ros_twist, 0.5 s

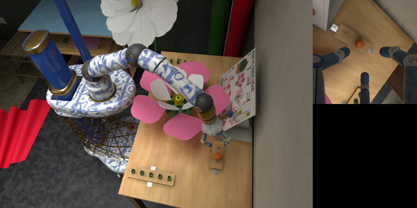R 703 -214 946, 31 -11 -94, 7 -99 14, 61, tips 0 -39 147, 34 19 147, -33 19 147. Base. Camera 635 -702 1933, -21 53 -82, 97 21 -11

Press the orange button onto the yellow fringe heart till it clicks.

twist: {linear: {x: 0.022, y: -0.024, z: -0.195}, angular: {x: 0.03, y: 0.13, z: 0.00}}
gripper: {position: 0.061}
thumb: {thumb_x: 0.000, thumb_y: 0.000, thumb_z: 0.000}
index: {index_x: 0.000, index_y: 0.000, index_z: 0.000}
middle: {middle_x: 0.000, middle_y: 0.000, middle_z: 0.000}
cmd_vel: {linear: {x: 0.000, y: 0.000}, angular: {z: 0.000}}
